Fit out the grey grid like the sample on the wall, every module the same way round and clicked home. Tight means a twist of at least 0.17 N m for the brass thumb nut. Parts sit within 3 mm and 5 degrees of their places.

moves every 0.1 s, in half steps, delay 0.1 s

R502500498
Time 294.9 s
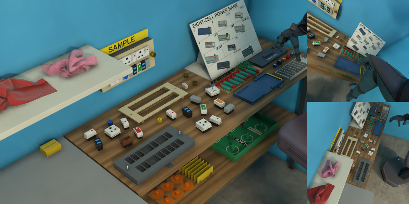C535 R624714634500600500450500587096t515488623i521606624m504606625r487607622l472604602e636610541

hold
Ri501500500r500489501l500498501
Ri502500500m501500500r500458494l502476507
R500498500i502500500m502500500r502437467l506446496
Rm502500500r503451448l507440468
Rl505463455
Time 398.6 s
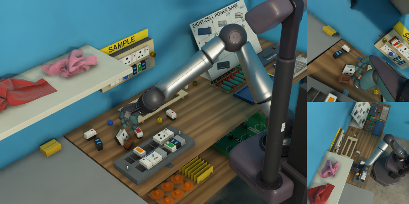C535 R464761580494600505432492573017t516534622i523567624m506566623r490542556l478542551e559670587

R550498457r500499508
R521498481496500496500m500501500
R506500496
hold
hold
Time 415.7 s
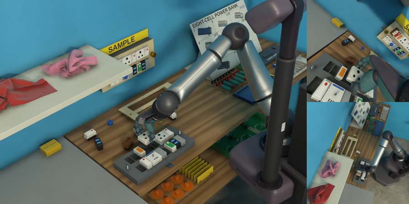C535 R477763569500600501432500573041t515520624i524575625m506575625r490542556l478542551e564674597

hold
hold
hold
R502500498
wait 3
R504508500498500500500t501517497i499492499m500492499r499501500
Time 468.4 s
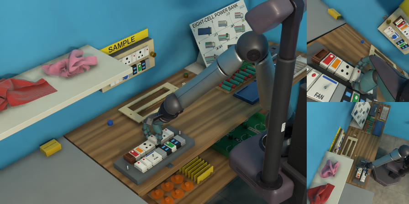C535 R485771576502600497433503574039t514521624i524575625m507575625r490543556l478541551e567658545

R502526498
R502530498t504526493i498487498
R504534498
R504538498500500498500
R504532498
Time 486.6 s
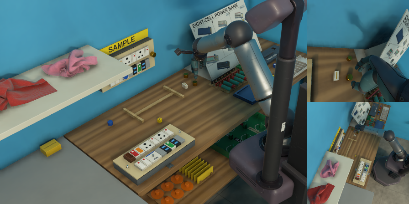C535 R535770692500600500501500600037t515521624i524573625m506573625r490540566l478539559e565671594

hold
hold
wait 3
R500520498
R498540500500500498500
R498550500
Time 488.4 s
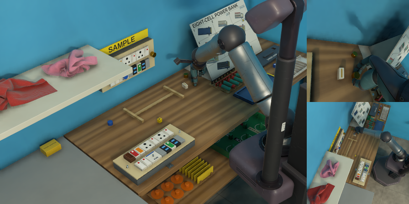C535 R535781692500600500501500600021t515528625i524564626m506565625r490540566l479539559e560676597

Rt501512496i499494498m500495498
Rt501512497i499492498m500494498r500500497l501500497
R502494500t501511497r500500497
R502470498r500500497l501501498
R502442494r500500497l500500498
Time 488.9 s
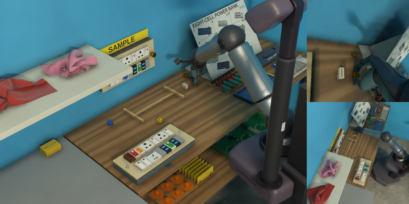C535 R535781692501600500501500600018t515531624i524563625m506564624r490540562l479540555e560676597

R498420470502500502500
R495414438r500501497l500500498
R486436397
R481462367
R474486351r499501498l500501499
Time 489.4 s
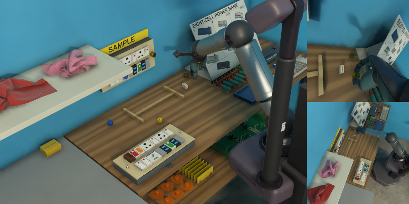C535 R533766680500600501501499600018t515531624i524563625m506564624r490541558l479540553e565667586

R472496347500498498500
R466500348500496498500
R464500348498496500500r500502499l500501499e521474411
R460500350498494500500e530478420
R458500350498494500500e534480430
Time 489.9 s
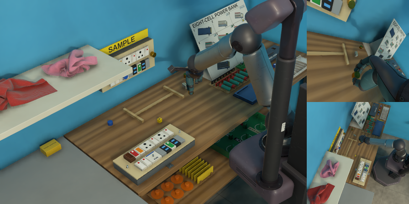C535 R526765646500600501499499600018t515531624i524563625m506564624r490543556l478542551e566659562

R456502350498490500500
R458500350498488500500
R464500350500484500500
R466500352500482500500
R469500363500480500500
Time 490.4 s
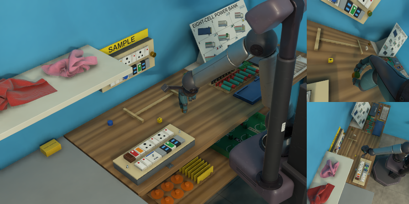C535 R516765613500600501490499600018t515531624i524563625m506564624r490543556l478542551e575655548

R471502379498480500500
R479506407498484500500
R486508433498488500500
R494508462
hold
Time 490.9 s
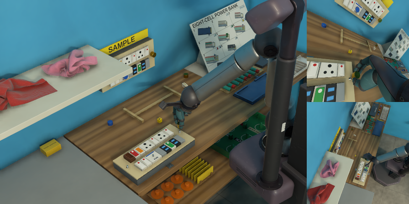C535 R511767590500600501478499598018t515531624i524563625m506564624r490543556l478542551e581654544

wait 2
R502498500
hold
R500498498
R500500496
R500506496
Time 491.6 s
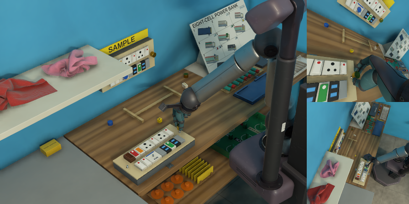C535 R511767589500600500477500597018t515531624i524563625m506564624r490543556l478542551e580654543

R502510498
R502510500
R502510500
R502508502
R502508500
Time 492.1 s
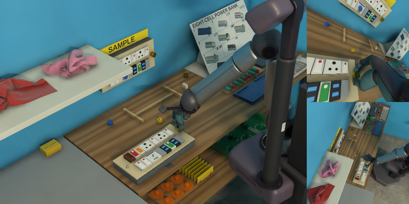C535 R511769589500600500477500597018t515531624i524563625m506564624r490543556l478542551e579654543

hold
R502502500
hold
hold
hold
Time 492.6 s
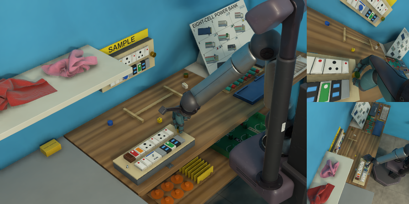C535 R511770589500600500477500597018t515531624i524563625m506564624r490543556l478542551e577654542

R502502500
R502506500500506500500
R500506500500544500500
R498502500500586500500
R498500500500614500500
R500500502500626500500
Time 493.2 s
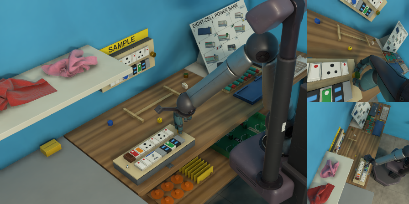C535 R510771589500600500500500600018t514531624i523563625m506564624r490543556l478542551e572656540

R500500502498628500500
R500500502498630500500t504511497
R502500502498628500500
R502500500498622500500t503508498i499495498m500495498
R500500500498586500500t501503500i500498500m500498500
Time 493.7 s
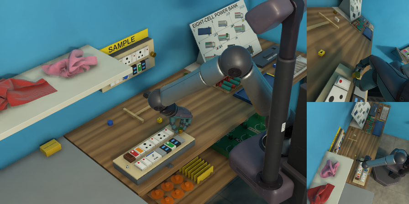C535 R510771589500600501576500565018t514531623i523563625m506565625r490543556l478542551e552667538

Rt499499500i500501500m500501500
Rt499498500i500502500m500502500
hold
hold
R502498500t500494500i500506500m500505500r500499501l500500501
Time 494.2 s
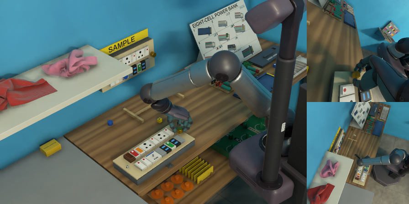C535 R510771589500600500597500523022t513529624i524565626m507567625r490543556l478542551e546671541

R504492500t501486501i500517500m500516500r500498504l500498504
R502484500500498500500t501485501r500499503l500499503
R500482502496482506500t502484500i500508499m500507500r500499506l501498505
R496484506495462512500t501488500i500501500l500500503
R496488508491448519500t500496500i500499500l500500503
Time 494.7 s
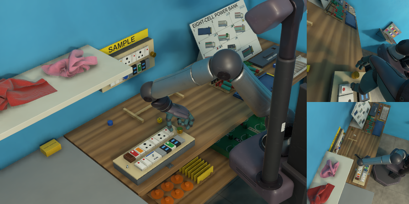C535 R510769589498600499596502529053t515513624i524581625m507582625r490541562l478540556e547670541

R494490508491444519500t500501500m500499500r500500502
R492494508491444519500r500500502l501500502
R494496508491446519500t500502500
R496504506495462512500r500499501
R496512502r500499501l500499501
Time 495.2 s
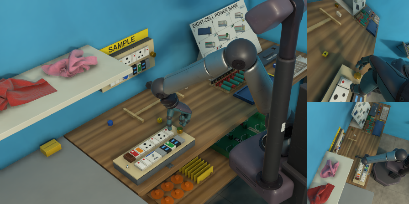C535 R508768591487598488575518564053t515513624i524581625m507581625r490541565l479540559e558662543

R474512495500496502500
R457506488
R471500480
R502500470
R528498460
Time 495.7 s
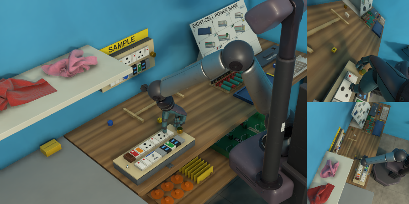C535 R502770590486598487572519567053t515513624i524581625m507581625r490540566l478539560e556663542

R541498452
R545500446m497492500
R541500452m496487499
R535500486i496490500m498490499
R526500529i497487500m499499500
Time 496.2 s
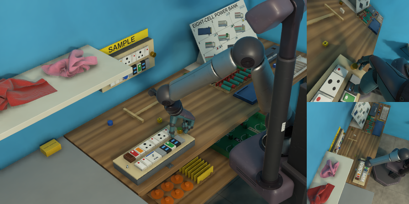C535 R510770581486598487571519567055t515513624i525587625m506579625r490540566l478539560e564660540

R499498560i499492500m501502500
R469498566i500499500m501503500
R444498541i501502500
R439500511i501503500m500501500
R465500484
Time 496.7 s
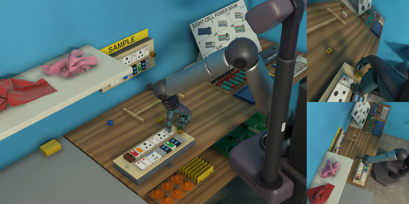C535 R507770590486598487572519567051t515513624i523578625m506580625r490540566l478539560e559662543

R500498470i500501500
R528498460
R541500452
R547502443m497493500
R541500450m497488499
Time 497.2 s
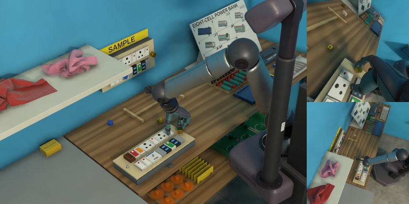C535 R506770586486598488571518567057t515513624i524581625m509590626r490540566l478539560e560662541

R537502484i497491500m498490499
R526500529i497488500m500499500
R499500560i499493500
R469498566i500499500m501503500
R444500541i501502500
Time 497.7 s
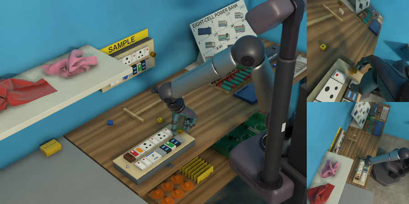C535 R511770587486598487572519567050t515513624i523578625m506579625r490540566l478539560e564659542

R439500513m500501500
R465498484
R500498468
R528498458
R541500452
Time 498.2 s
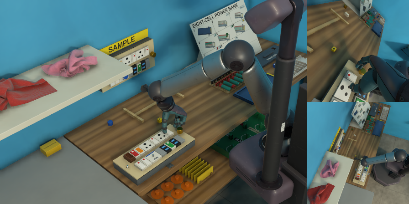C535 R502769588486598488572519567054t515513624i524580625m509584626r490540566l478539560e557663542

R547500445m497492499
R541500452m496487499
R537502484i496491500m498490499
R525502527i497488500m500499500
R499500560i499492500m501502500
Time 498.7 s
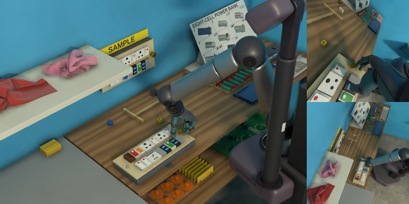C535 R511770581486598488571519567051t515513624i524581625m505577625r490540566l478539560e565659540

R469500566i500499500
R444500541i501502500
R439500511
R465498484
R500498470
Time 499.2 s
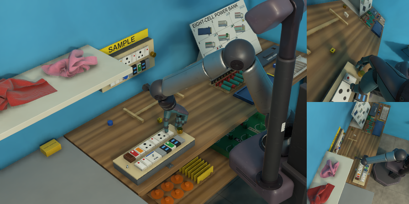C535 R502770590486598487572519567051t515513624i524579625m506580625r490540566l478539560e557663543

R528498460
R541500452m498498500
R547502443m497494500
R541500450m496488500
R537502484i496492500m498491499
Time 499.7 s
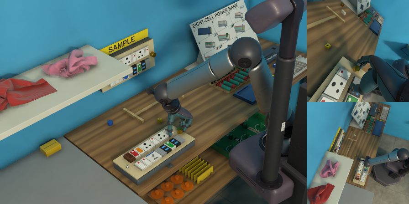C535 R507769584486598488571518568059t515513624i527588625m507586626r490540566l478539560e562661541

R527502527i497488501m499499500e510496503
R501500560i498492500m501502500
R473498566i500499500
R468498546i501502500
hold
